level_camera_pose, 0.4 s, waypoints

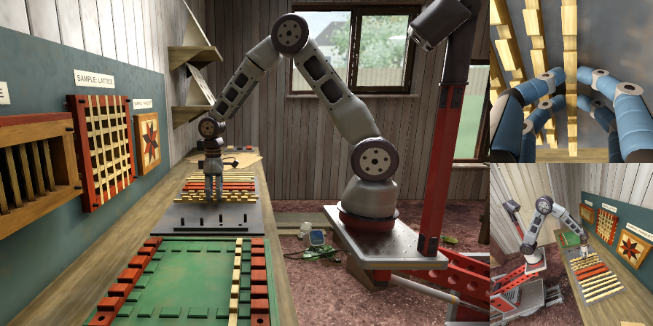R -112 347 962, 0 100 0, -1 0 -100, 9, tips 18 -12 146, 18 12 146, -18 12 146, -18 -12 146. Camera 1245, 0 23 97, 100 0 0
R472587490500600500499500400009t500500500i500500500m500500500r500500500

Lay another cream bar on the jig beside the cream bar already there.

R473578483500600500485499401000t500509496i500487494m500488495r500513494
